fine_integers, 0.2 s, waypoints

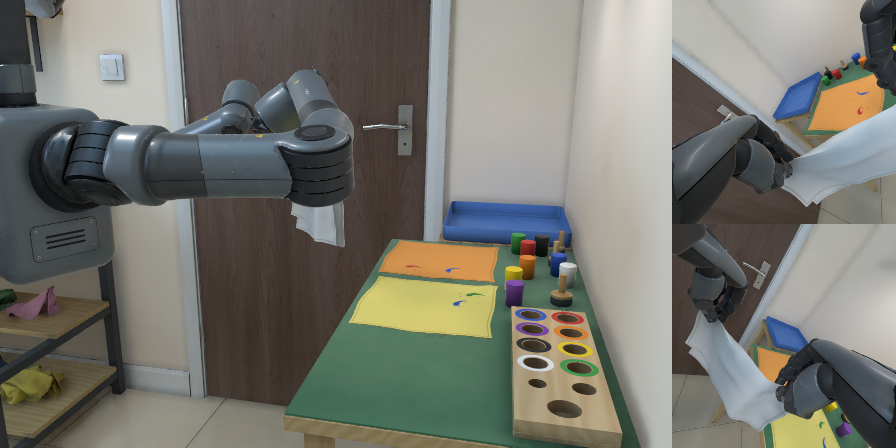R 581 -150 963, 21 7 -98, 98 -8 20, 0, tips 18 45 120, 25 58 124, 6 60 124, -13 54 121. L 653 13 961, 21 4 -98, -95 25 -19, 0, tips 17 -44 121, 25 -58 124, 6 -58 124, -13 -53 121. Base. Camera -295 -1032 1220, 69 68 -26, 70 -71 -1
58109,-14984,96270,22167,20704,3067,0,1762,4492,12007,2453,5834,12427,560,6025,12443,-1316,5368,12109,65262,1344,96062,-18105,23284,-1412,0,1706,-4399,12095,2453,-5837,12412,560,-5812,12419,-1306,-5254,12103,0,0,0

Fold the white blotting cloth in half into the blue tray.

58018,-14975,96341,22155,20696,3085,58,2225,7400,10289,2259,3686,11379,560,4774,11904,-1324,5360,12110,65168,1342,96140,-18099,23273,-1424,0,2262,-7544,10202,2252,-3614,11384,560,-4695,11866,-1314,-5246,12104,528,31,1226
